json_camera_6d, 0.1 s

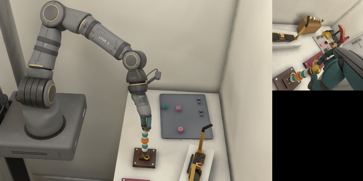R 28 113 1147, 0 76 65, 19 64 -75, 15, tips 12 20 91, 15 57 92, 5 38 53. Base. Camera 1824, 0 -76 -65
{"arm": {"position": [0.028, 0.113, 1.147], "rotation": [0.982, -0.123, 0.145, 0.190, 0.636, -0.748], "gripper": 0.015, "thumb": [0.012, 0.020, 0.091], "index": [0.015, 0.057, 0.092], "middle": [0.005, 0.038, 0.053]}, "base": [0.000, 0.000, 0.000]}

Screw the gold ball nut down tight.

{"arm": {"position": [0.029, 0.114, 1.148], "rotation": [0.972, -0.151, 0.178, 0.233, 0.628, -0.742], "gripper": 0.017, "thumb": [0.013, 0.018, 0.091], "index": [0.015, 0.059, 0.092], "middle": [0.005, 0.037, 0.058]}, "base": [0.000, 0.000, 0.000]}
